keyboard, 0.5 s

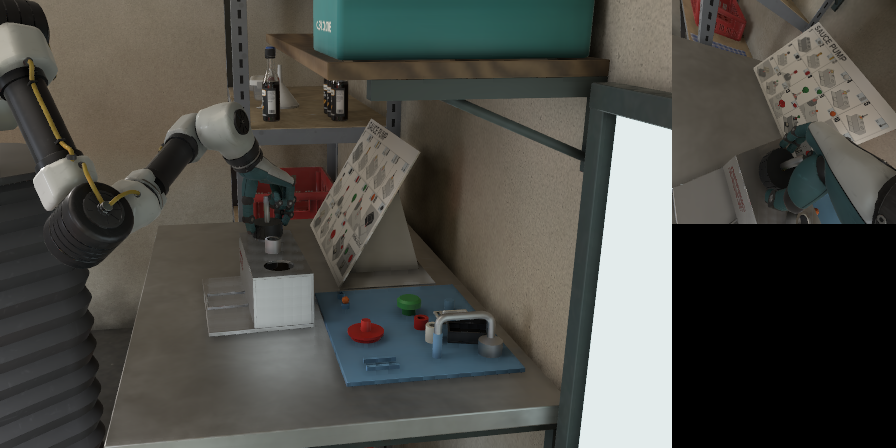R -130 385 1287, 1 100 -1, 65 0 76, 63, tips 15 8 124, 24 86 125, 6 86 125, -10 40 65, -21 38 58. Base. Camera 517, 0 29 96, 100 0 0

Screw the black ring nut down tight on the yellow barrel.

> f1 s1 q42 little 0 1 1
